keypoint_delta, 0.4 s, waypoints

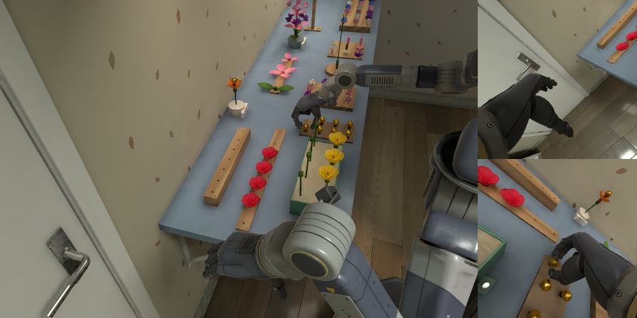R 190 834 1048, 0 100 -1, -95 1 31, 29, tips 15 25 124, 24 69 125, 6 68 125, -10 40 66, -21 39 60. L -18 569 315, 0 100 0, 84 0 -54, 96, tips 15 12 123, 21 -106 124, 4 -106 125, -13 -107 122, -28 -104 102. Base. Camera 872, -4 69 73, 100 6 0

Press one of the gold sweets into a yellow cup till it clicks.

R500501500493500504509500499t500505500i500496500m500496500r500500499l501500499 L500500500500500500500500500
